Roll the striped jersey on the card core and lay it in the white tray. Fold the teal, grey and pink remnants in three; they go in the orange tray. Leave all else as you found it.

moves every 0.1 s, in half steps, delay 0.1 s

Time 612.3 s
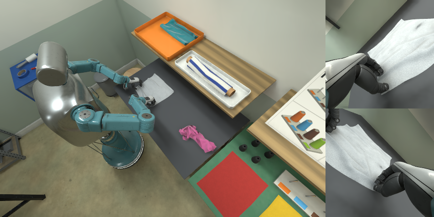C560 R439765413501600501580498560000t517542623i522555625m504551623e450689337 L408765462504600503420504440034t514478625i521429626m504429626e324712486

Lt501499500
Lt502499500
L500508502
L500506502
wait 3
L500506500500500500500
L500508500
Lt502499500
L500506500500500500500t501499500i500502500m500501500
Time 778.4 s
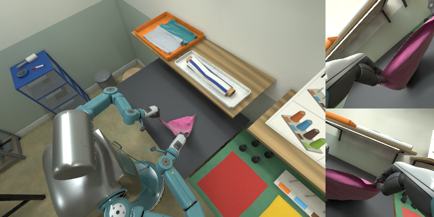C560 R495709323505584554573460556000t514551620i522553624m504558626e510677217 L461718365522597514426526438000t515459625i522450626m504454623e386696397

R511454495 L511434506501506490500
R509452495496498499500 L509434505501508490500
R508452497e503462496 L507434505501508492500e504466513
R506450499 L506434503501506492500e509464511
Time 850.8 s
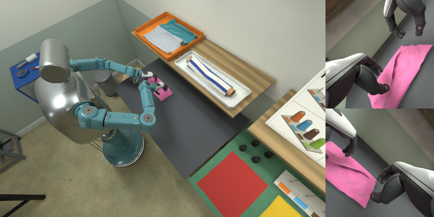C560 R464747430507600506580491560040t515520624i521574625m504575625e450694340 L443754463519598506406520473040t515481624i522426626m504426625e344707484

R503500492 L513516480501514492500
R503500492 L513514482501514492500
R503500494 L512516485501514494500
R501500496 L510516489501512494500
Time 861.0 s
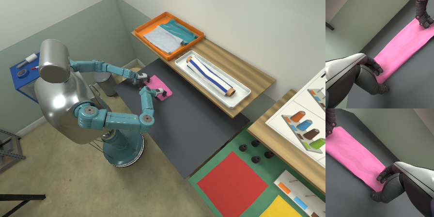C560 R459765430503600501580497559025t517531622i521569624m504573624e446702343 L425765471502600501420503440034t515477624i521428625m504428625e335713484

Ri500488497m500491499 L502506502t502478493i500514496m500506498
R502504502t500502501i500495500m500494500 L502504502t502479493i500515496m500508498
R504506503t499497502i500499501m500497501 L502504502t502483493i499513496m501508498
R504506503t499495503i500501501 L502504502i499511497m501507499
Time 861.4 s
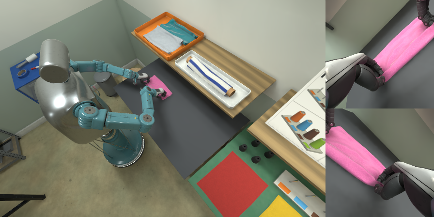C560 R459765430502600501580497559003t517543619i520558622m504563623e446702343 L425765472502600501420503440001t517455618i521441622m504436623e336713484

R504506503t499495502i500502501m500499501 L504504503t501487494i499512496m500506499
R504506503t499494503i501504502m500501502 L504506503i500513496m500505499
R504506503t499491503i501507503 L504506503t501486495
R504508503t500497502m500504502 L504508503t501487495m500503500
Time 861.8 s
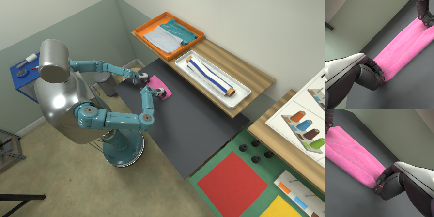C560 R460765431503600501580497559007t516537622i521557622m504561623e446702344 L426765472503600501420503440000t517455619i521442623m504443621e336713484

R506508503t501507499i500500501m500500501 L504508503t501485494i499513495
R506508503t502519494i500493498m500496499 Li499514495m500503500
R508508503t503528488i499486495m500492498 L504508503t502484493i499515495
R506506503t503523489i499487495m500493498 L503508504t502482491i499516494m500504499
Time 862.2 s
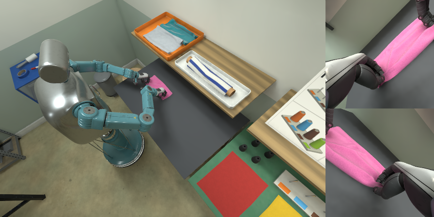C560 R461765432502600501580497559000t516542622i521556623m504559623e446702344 L426765473503600501420503440000t516454620i522443623m504445622e336713483

R506506503 Lt502481491m500504499
R508506503t503522490i500487495m500496499 L502508502t503480490i498516493m500505498
Rt503522489i500486494m500496499 L504508503i497517493
R508508503i499485494 Lt503480490m500505498
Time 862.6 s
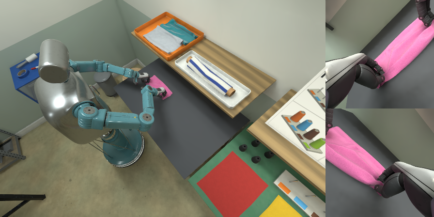C560 R461765432502600501580497559000t515544621i521555623m504554622e446702345 L427765473503600502420503440000t516454620i523443624m504445623e337713483

Rt504522489m501495498 L504508503
R506508501i499485494 Lt504479490i499518492m501505498
Rt505523489i501484493 Li500518492
hold
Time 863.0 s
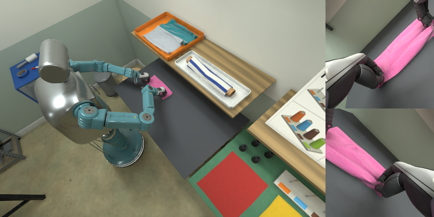C560 R462765433502600502580497560000t514543622i520555623m505554623e446702345 L428765473503600501420503441000t514454621i517444624m504446622e337713483

R502508498498500502500t504524488m500494498
L500508502m500506498
Ri496485494
Rt503524488
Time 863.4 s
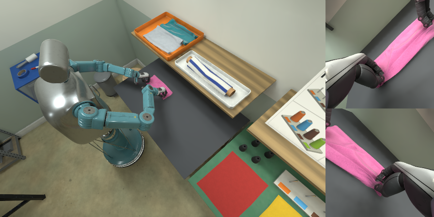C560 R462765432502600501580498560000t516544622i524554623m504554623e446701345 L427765473503600502420503440000t515454621i520444624m504446623e337712483

Rm500494497 Lt504479489i500519492
R500508500i496485493m500494497
Rt503525487 Lt503478489
Li491514493m501506497
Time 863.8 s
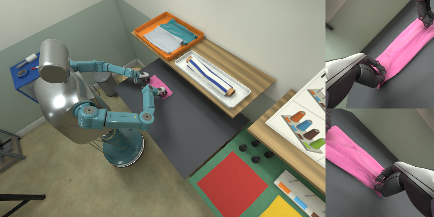C560 R462765433502600501580498560000t515544622i523553624m504554623e446701345 L427765474503600502420503440000t517453621i529447624m504447623e337712483

hold
Li492516493
Lt504480489i497519491
hold
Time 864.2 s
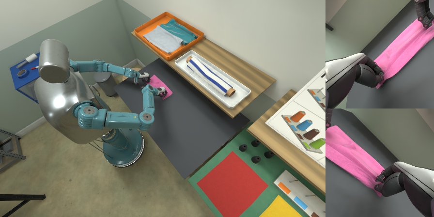C560 R462765433502600501580498560000t515544622i523553624m504554623e446701345 L428765473503600501420503441000t513451620i519444625m504446624e337712483

Lm500508496
hold
hold
hold
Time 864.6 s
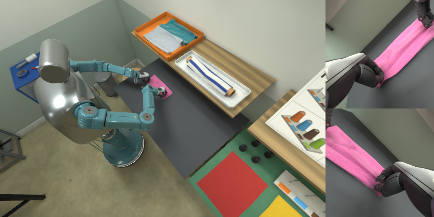C560 R462765433502600501580498560000t515544622i523553624m504554623e446701345 L428765473503600502420503440000t514451621i520444625m504446624e337712483

R502508500500500498500t504523489i497486494 Lt505479489
R504506501503500496500t502511495i497494497m500499499
R504504501505500495500t501495501i498504501m500506502
R506502503505500493500t501488502i499508501m500508502
R508498503505500491500t502487503i500508502m500508502
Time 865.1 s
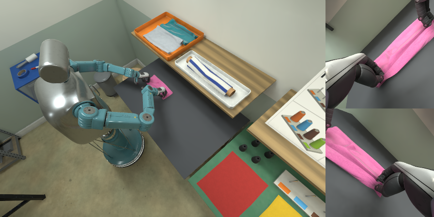C560 R462765433505600504580494560000t514542622i521555624m504556624e445702345 L428765473503600501420503441000t514451621i520444625m504446624e337712483

R508496503507500491500t501489502
R506496503507500491500t500486501i500507501m500507501
R504496503508500489500t500486500i500509500m500508500
R503494504508500489500t500493500
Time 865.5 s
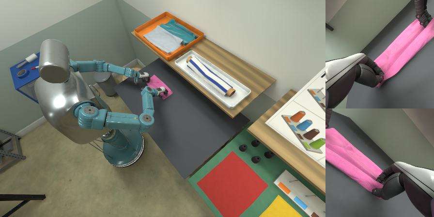C560 R464764434512599509579486559023t515527625i521565626m504565626e445703343 L428765473503600501420503441000t514451621i520444625m504446624e337712483

R504494503508500489500t500499500
R502496502507500491500i500501500
R502498502507500491500
R502498502505500493500
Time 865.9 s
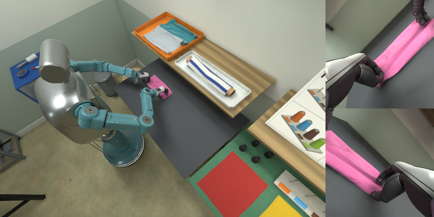C560 R465763434519597514578476558033t515523625i521570626m504570625e444705342 L428765473503600501420503441000t514451621i520444625m504446624e337712483

R502498500503500494500
R502500500
hold
hold
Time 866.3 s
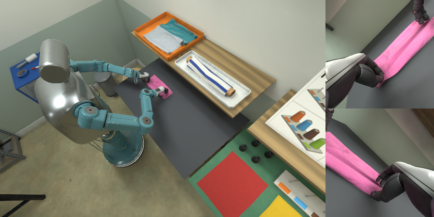C560 R465762435522596516577473558032t515523625i521570626m504570625e444706341 L428765473503600501420503441000t514451621i520444625m504446624e337712483

hold
hold
hold
R500502502
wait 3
R504500503t500498500i500503500m500503500
R507498505
R511496508
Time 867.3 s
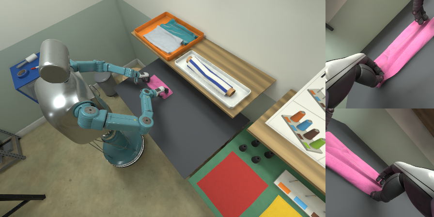C560 R466762435522596516577473558036t515522625i521572626m504572625e444705342 L428765473503600501420503441000t514451621i520444625m504446624e337712483

R515496508
R517496510502500500500
R518496513t500498500i500501500m500501500
R518498513e504490515
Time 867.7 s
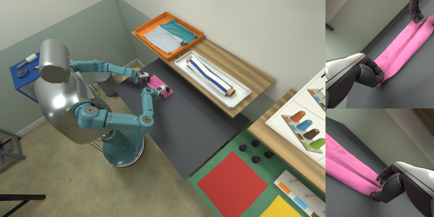C560 R469761437522596517577472558038t515520625i521573626m504573625e444705343 L428765473503600501420503441000t514451621i520444625m504446624e337712483

R518500513
R518500513
R518500515
R518500515
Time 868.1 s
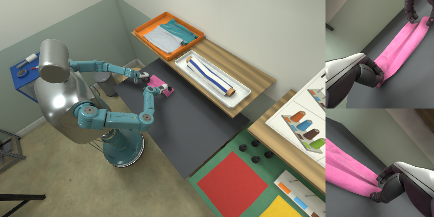C560 R473761440522596517577472558040t515519625i521574626m504574626e444703346 L428765473503600501420503441000t514451621i520444625m504446624e337712483

R518502513
R518502513
R518500515
R518500515
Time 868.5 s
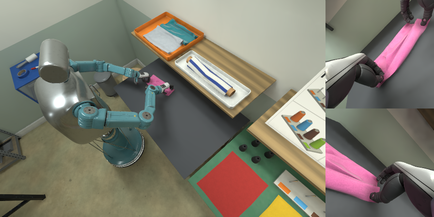C560 R476761443522596517577472558040t515519625i521574626m504574626e444703349 L428765473503600501420503441000t514451621i520444625m504446624e337712483

R518500513
R517500512
R515500510
R513500508
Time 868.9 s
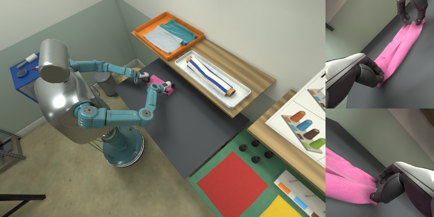C560 R480761445522596517577472558040t515519625i521574626m504574626e444702352 L428765473503600501420503441000t514451621i520444625m504446624e337712483

R509500505
R505502505
R502502502
hold
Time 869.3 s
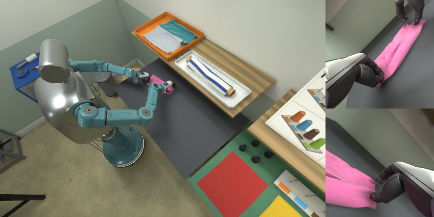C560 R481761446522596517577472558040t515519625i521574626m504574626e444702353 L428765473503600501420503441000t514451621i520444625m504446624e337712483

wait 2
R504492503
R507480507
R509470509
R503466506e512478502
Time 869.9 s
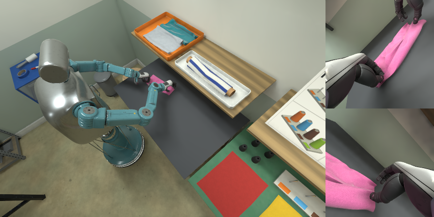C560 R482758447522596517577472558040t515519625i521574626m504574626e444701354 L428765473503600501420503441000t514451621i520444625m504446624e337712483

R490468499500496500500e515480490
R477468493500490500500
R462474483498488502500
R452476479500488500500
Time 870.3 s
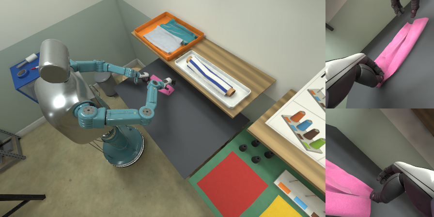C560 R478751446521596518574472561040t515519625i521574626m504574626e447697349 L428765473503600501420503441000t514451621i520444625m504446624e337712483

R447484477500488500500
R445490476500488500500
R448498481500486500500
R450502483500486500500
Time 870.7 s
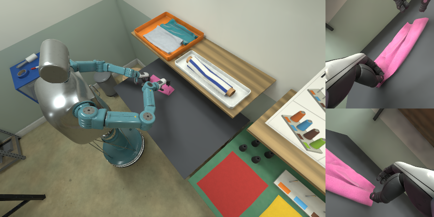C560 R467748441520596520568472567040t515519625i521574626m504574626e448698342 L428765473503600501420503441000t514451621i520444625m504446624e337712483

R452506483502486500500e499500474
R452508485502486498500
R453512488502486498500
R457514490502488500500
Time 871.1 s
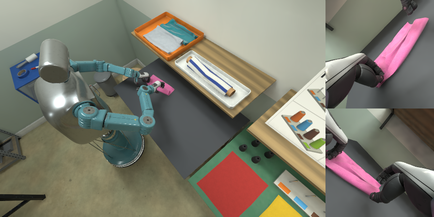C560 R457749438519595523561470574040t515519625i521574626m504574626e448699337 L428765473503600501420503441000t514451621i520444625m504446624e337712483

R467514492500490500500
R476510495500492500500
R488506496500496500500
hold
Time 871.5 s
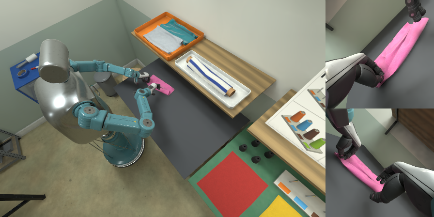C560 R450751436517595525556469577040t515519625i521574626m504574626e447700334 L428765473503600501420503441000t514451621i520444625m504446624e337712483

hold
hold
R508502503t500497500i500503500m500503500
R514502504498500502500
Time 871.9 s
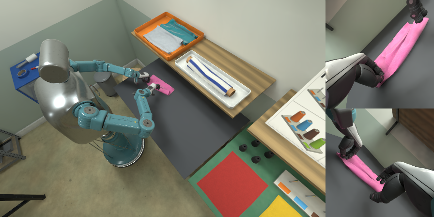C560 R450751436518595525556469577041t515518625i521575626m504575626e447700334 L428765473503600501420503441000t514451621i520444625m504446624e337712483

R521500507496498503500
R525500507496498503500
R531502508494498503500
R533502508493498505500
